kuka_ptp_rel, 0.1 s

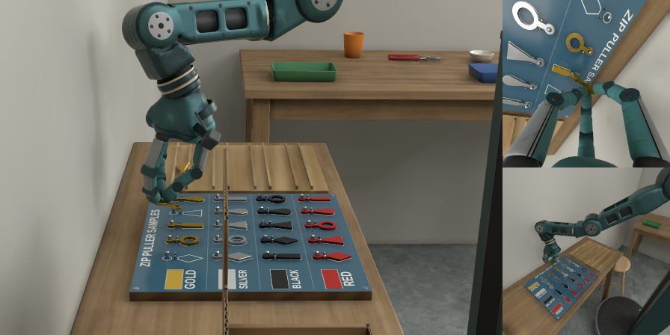R joints -29 49 40 13 -112 33, 543 257 874, 24 -2 -97, 97 -2 24, 7, tips 0 -7 154, 19 11 153, -6 3 153. Torso joints 716. Base. Camera 461 1393 1302, -4 -94 -33, -100 4 2

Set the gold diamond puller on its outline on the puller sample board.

PTP_REL {A1 -1.45, A2 1.57, A3 -3.28, A4 -4.12, A5 0.28, A6 -7.83}
GRIP(0.0)
